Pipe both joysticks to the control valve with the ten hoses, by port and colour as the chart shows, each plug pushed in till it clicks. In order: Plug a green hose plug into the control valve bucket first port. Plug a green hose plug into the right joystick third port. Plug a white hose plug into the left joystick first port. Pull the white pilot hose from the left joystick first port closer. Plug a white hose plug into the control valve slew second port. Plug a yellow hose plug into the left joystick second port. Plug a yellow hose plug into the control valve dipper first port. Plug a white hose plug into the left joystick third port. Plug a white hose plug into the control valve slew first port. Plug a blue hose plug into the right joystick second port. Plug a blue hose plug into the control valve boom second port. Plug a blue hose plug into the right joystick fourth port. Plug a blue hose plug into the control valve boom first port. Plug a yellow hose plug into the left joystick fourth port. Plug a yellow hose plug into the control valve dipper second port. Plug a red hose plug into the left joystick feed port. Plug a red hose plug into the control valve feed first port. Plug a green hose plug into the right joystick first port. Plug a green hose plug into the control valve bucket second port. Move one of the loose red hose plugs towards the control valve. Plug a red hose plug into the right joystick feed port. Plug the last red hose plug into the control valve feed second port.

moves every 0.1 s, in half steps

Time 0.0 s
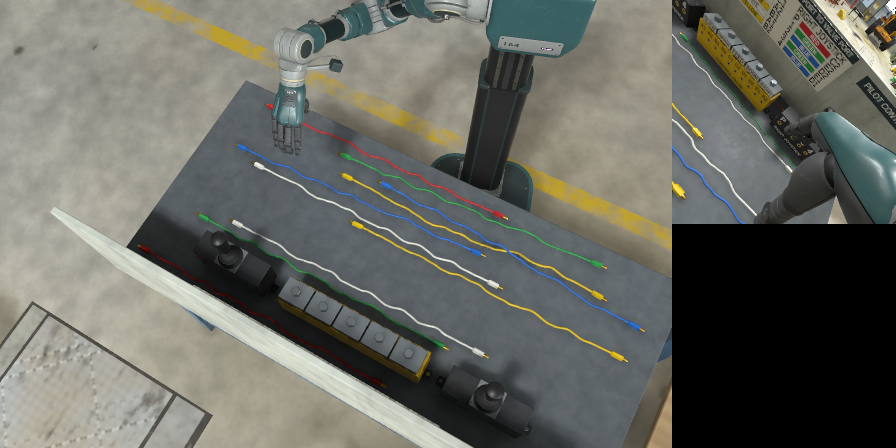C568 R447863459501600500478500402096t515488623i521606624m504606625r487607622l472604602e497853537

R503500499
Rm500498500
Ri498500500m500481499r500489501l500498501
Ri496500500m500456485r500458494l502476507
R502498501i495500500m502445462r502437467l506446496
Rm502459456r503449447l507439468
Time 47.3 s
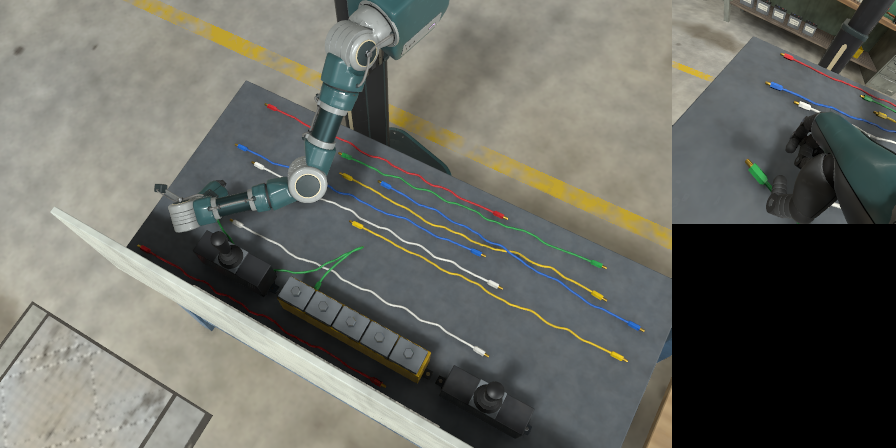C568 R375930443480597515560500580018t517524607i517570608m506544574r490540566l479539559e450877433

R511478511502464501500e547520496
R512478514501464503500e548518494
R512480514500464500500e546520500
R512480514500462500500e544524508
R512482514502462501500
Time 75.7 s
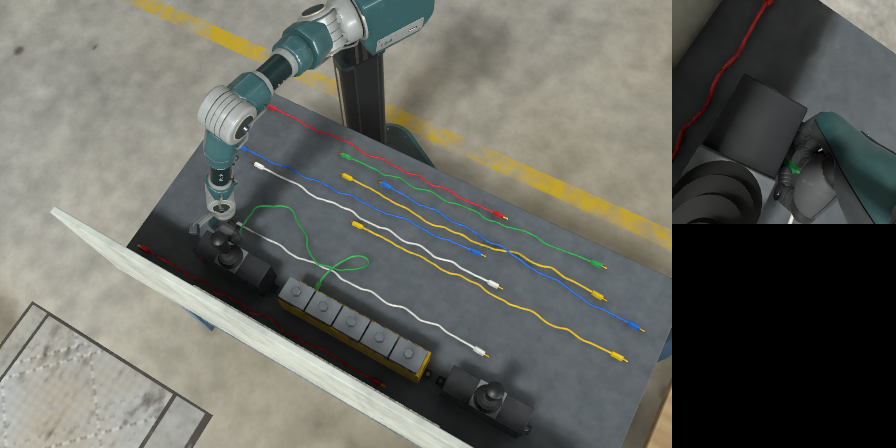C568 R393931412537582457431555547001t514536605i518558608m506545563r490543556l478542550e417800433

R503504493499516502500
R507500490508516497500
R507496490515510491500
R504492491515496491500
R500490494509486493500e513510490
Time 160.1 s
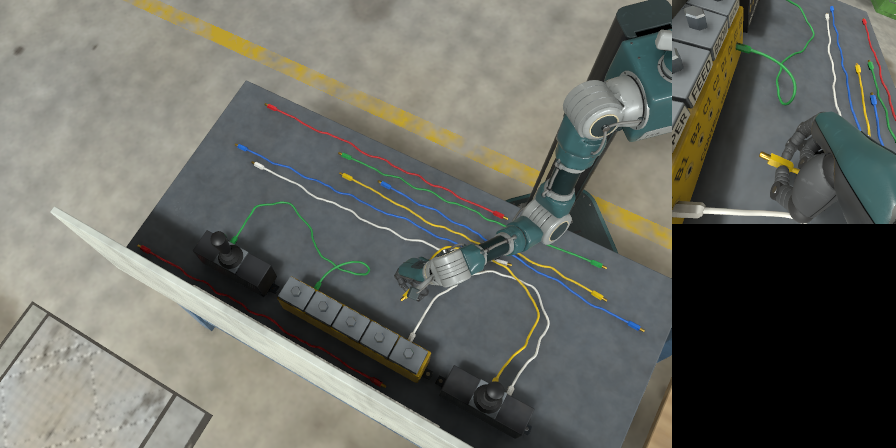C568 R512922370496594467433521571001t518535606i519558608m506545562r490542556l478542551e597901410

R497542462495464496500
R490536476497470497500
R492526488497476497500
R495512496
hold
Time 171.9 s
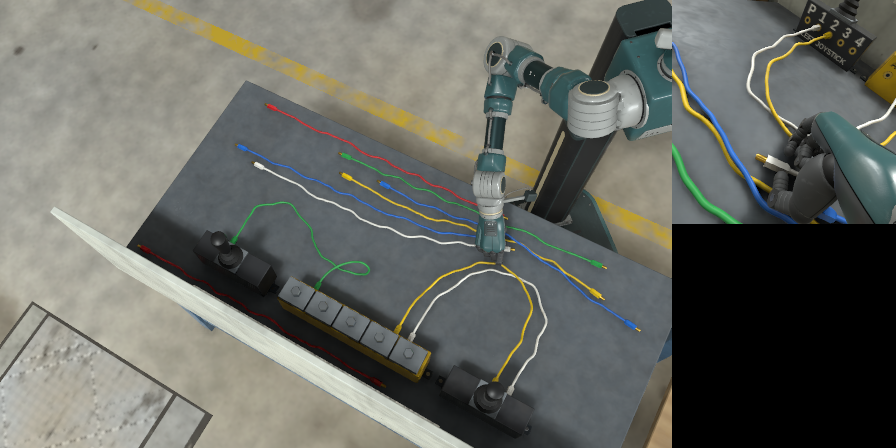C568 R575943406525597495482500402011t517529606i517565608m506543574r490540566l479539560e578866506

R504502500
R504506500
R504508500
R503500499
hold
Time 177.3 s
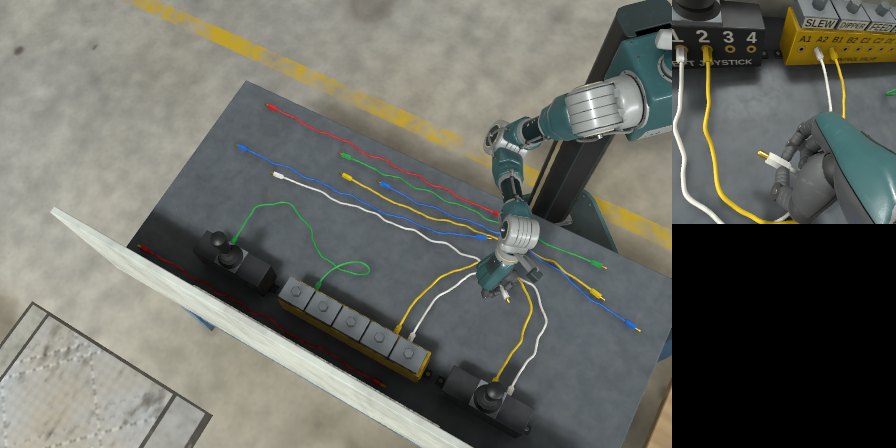C568 R570921369538592487412532466002t518534606i518557608m507546562r490543555l478542550e578898464

R492500442504536491500
R494500443504536491500
R494498443502536490500
R493498445500536489500
R493498445499536491500e513506427
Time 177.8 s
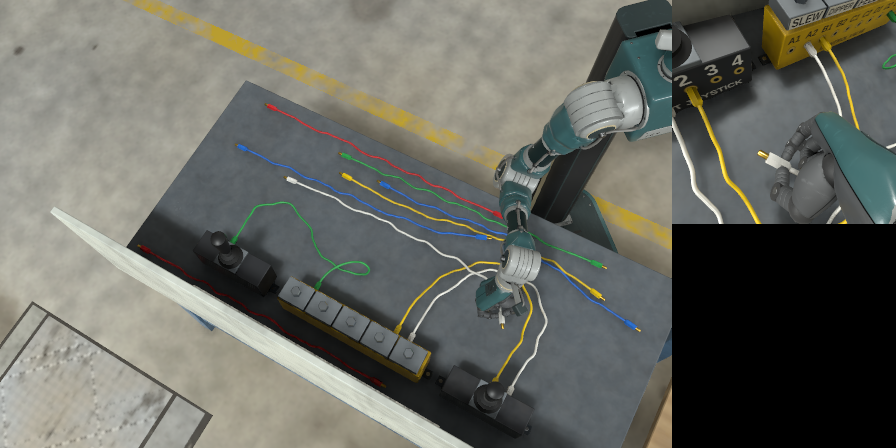C568 R568921353541588476409541497002t518534606i518557608m507546562r490543555l478542550e583903442

R491500444499536491500e512502429
R490504446499536491500e518500432
R489514448498538490500e524500438
R490522452498538490500
R487530458496536490500i503488492
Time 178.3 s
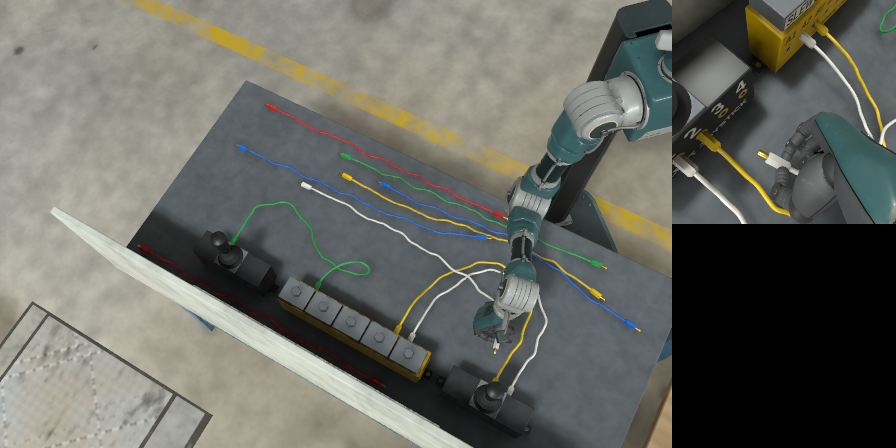C568 R565924338538584462417549526002t518534606i518557608m507546562r490543555l478542550e588903425

R485536463495536491500t502514492i503485490
R489536474496532494500t502515491i504484489
R494528484496526494500t502518489i504482487
R496514494497516497500t502519489i504481486
hold
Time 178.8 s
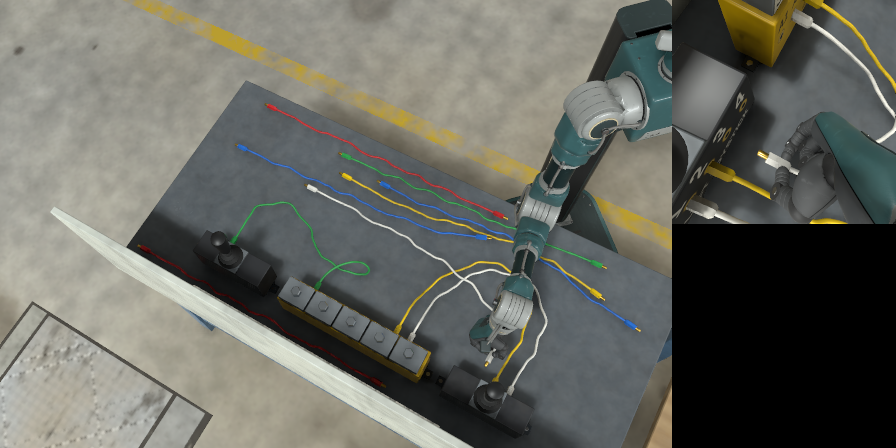C568 R563932332533581452428555542002t518535606i519557608m507546562r490543555l478542550e594903419

R499498502499502502500t502516491i504484488
Rt501511494i502487492
Rt501510495i502488493
hold
Ri500488492
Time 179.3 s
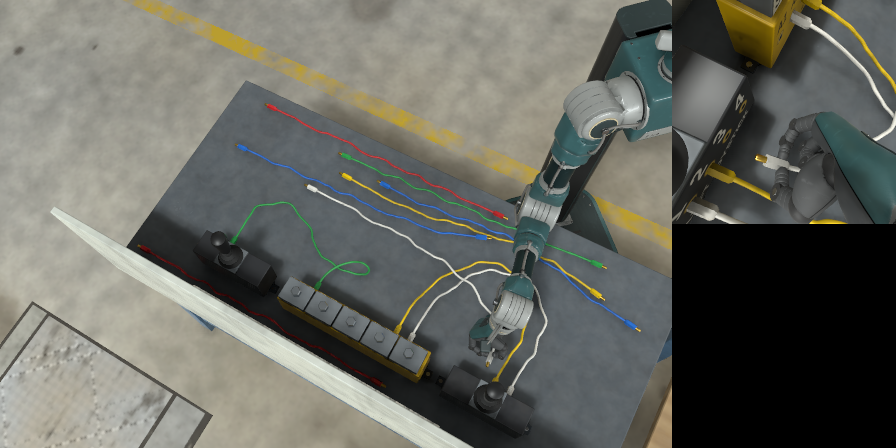C568 R562931332532581451428554543002t517534607i523556608m507546562r490543555l478542550e594903419

hold
hold
hold
Rt502512494
R498498499501496498500
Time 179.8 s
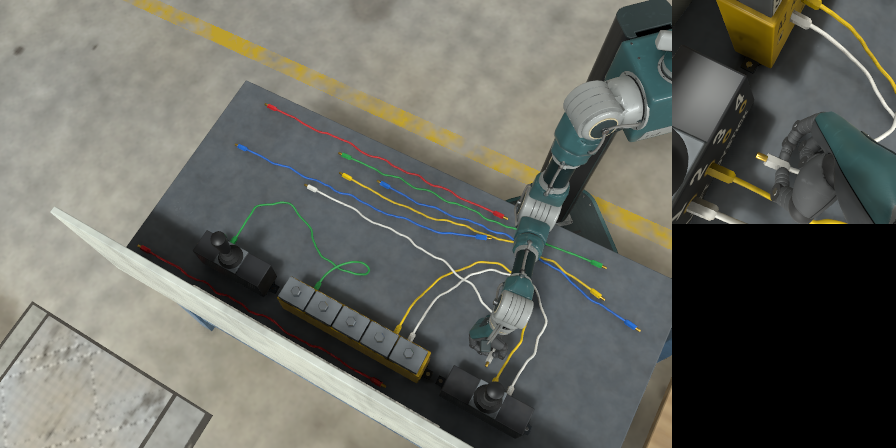C568 R562931332532581451428554543002t517534607i521556608m507546562r490543555l478542550e594903419

R490498492507490494500
R484498482508488492500
R479498474
R481500473
R486498477
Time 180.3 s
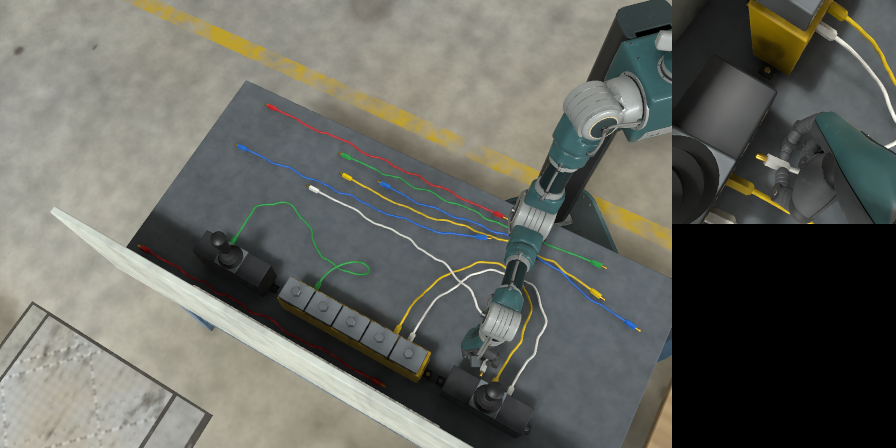C568 R558932326539582457427556540002t517534607i521556608m507546562r490543555l478542550e590900412

R490498483
R490496487
R493498491
R499498493t503512494i500489493
R498496495t504514492i500487491
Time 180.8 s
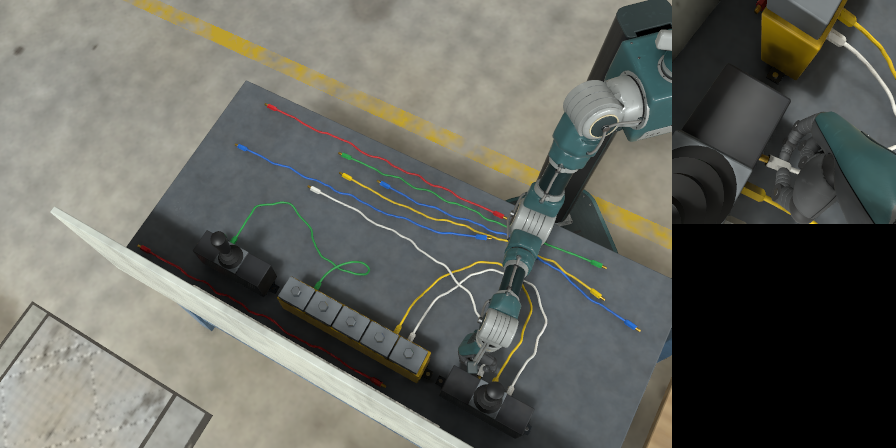C568 R556932323538582457427556540002t516534607i521556608m507546562r490543555l478542550e588898408

Rt505516490i501485489
Rt506519488i502483487
Rt506521487i503481486
R499498497t507523485i505479484
R500498500t507524484i506478483
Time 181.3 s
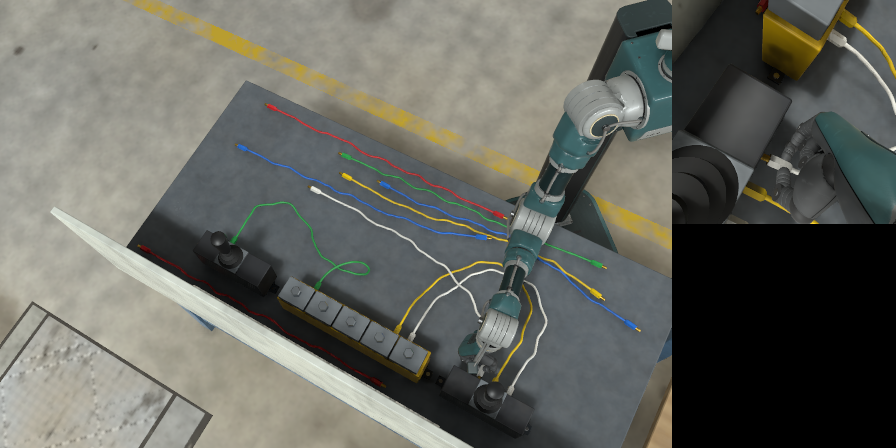C568 R556932323538582457427556540002t516535606i518557609m507546562r490543555l478542550e588898408

R503498503
R505500509i506478482
R509500515
R511498520t504519488i505482486
R509496515t503515491i503485489m500500499r500501499
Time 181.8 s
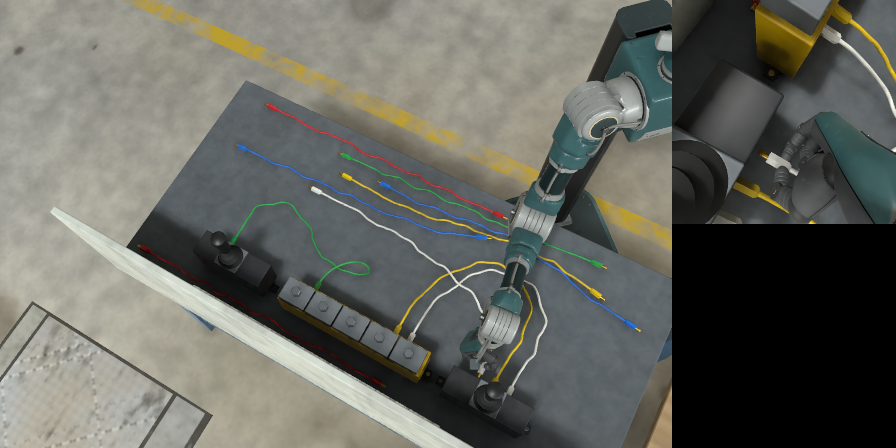C568 R557932325538582456427556540002t518535606i518557608m507546562r490543555l478542550e589899410

Rt502511495i502489493
hold
Rm500500501
hold
Ri502489492r500500501
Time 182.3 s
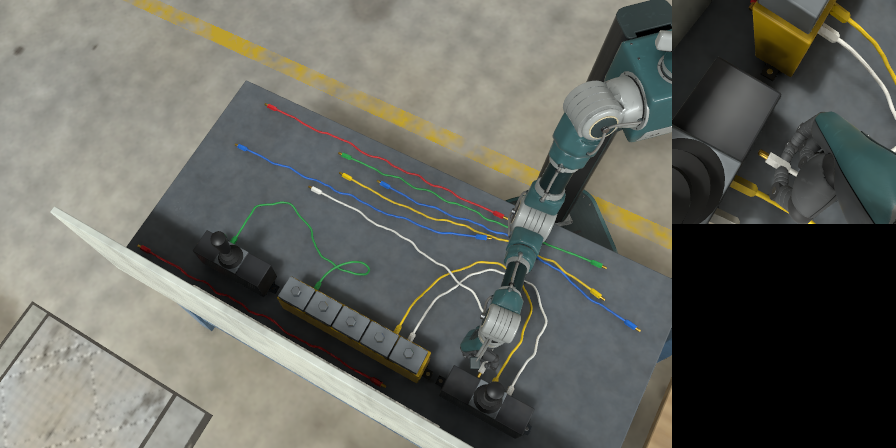C568 R558932325538582457427556540002t519534607i518557608m507546562r490544555l478542550e589899411

hold
R502496505
hold
R500498504
hold
hold
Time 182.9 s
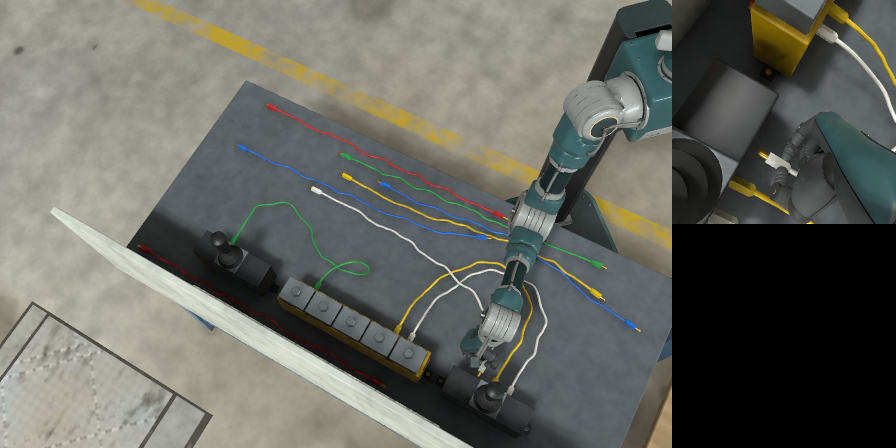C568 R558931326538582457427556540002t519534607i519556608m507546562r490544556l478542550e589899411

R497498497514492493500
R495496491524488489500
R492494488519490491500t502512493i503488492l501500501
R493496491t501511494i502489493
R496496494
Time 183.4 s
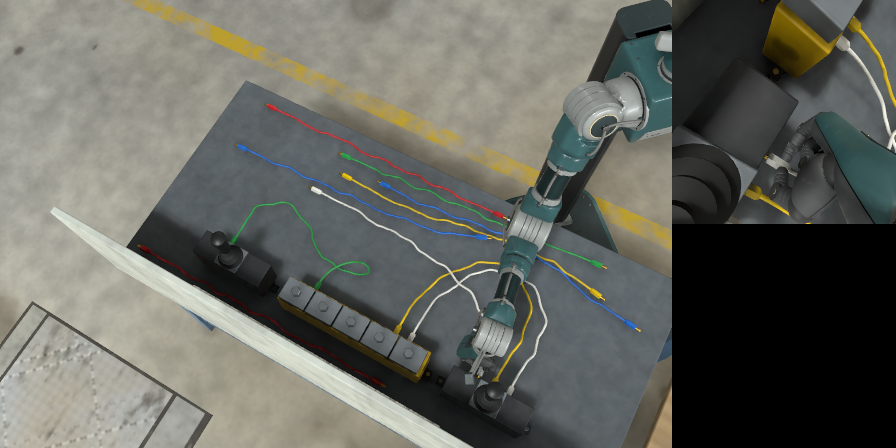C568 R556931324546584470428555542002t519534607i518556608m507546562r490544556l478542551e585895403

R499496497
hold
Rt502514493i503487491
R500500500t502516491i503485489
Rt503519489i504483487
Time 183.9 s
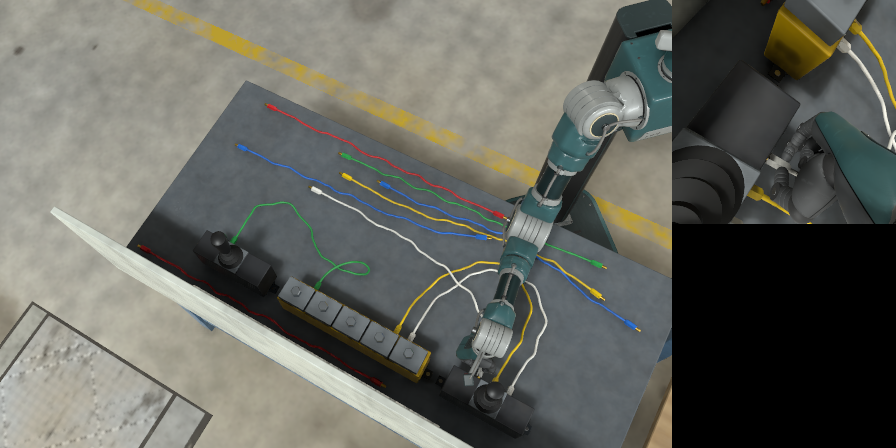C568 R556931323546584469428555542002t518534607i519556608m507546562r490544556l478542551e585894403

R499498497500502500500t504522486i505480484
R497498492503504497500t504524484i505478482
R492498488506508496500i505479483
R490496483508510497500
R491498481509512495500
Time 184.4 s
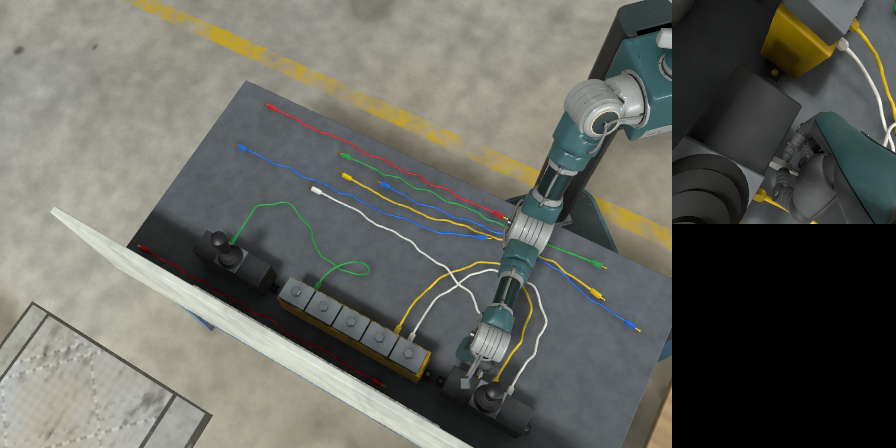C568 R556931323546584471431555548002t516534607i518557608m507546562r490544556l478542551e584892399

R489498480509510495500t505524483
R491498481508508497500
R493498482508506497500
R494498482506502496500
R494498484503500497500
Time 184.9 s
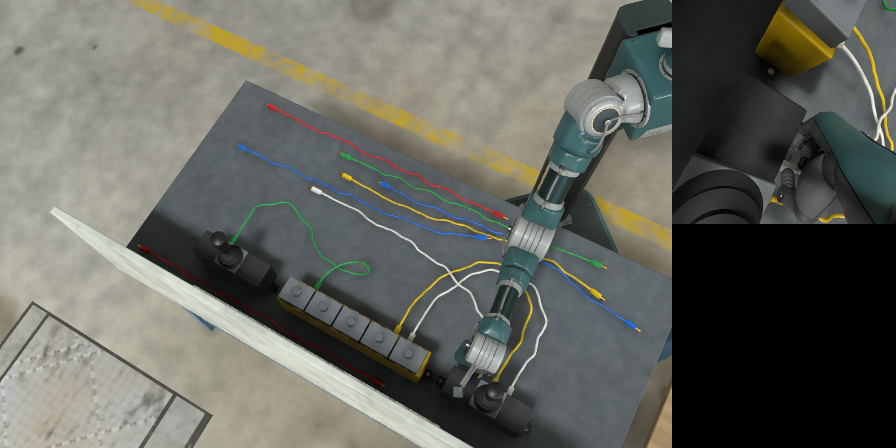C568 R555930321549584475437553556001t511536605i518558609m507546562r490544556l478542551e583888393

hold
hold
hold
R496496490501498498500t509521486i506477481
R496494490503498497500
